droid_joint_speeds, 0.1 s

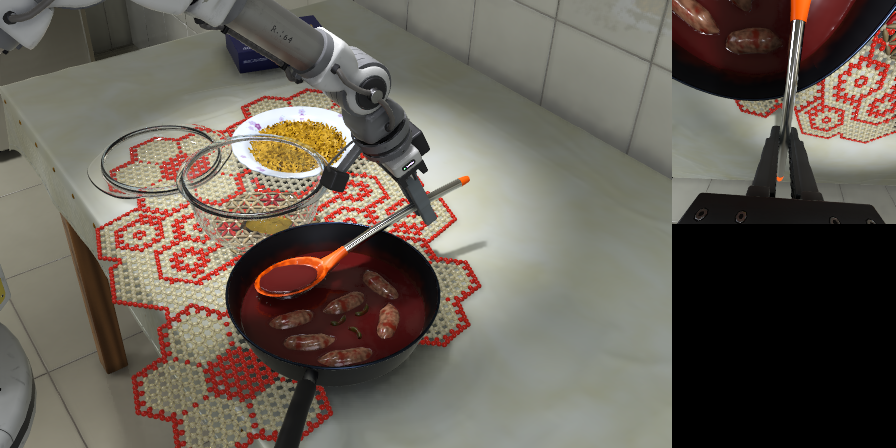R joints -32 48 7 84 -9 22 4, 563 399 86, 35 28 -90, -62 78 0, 11. Torso joints 229. Camera 601 -445 718, -14 77 -62, 98 18 0

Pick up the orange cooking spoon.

[0.04, -0.13, 0.06, -0.08, 0.03, 0.24, -0.04, 1.00, 0.000]
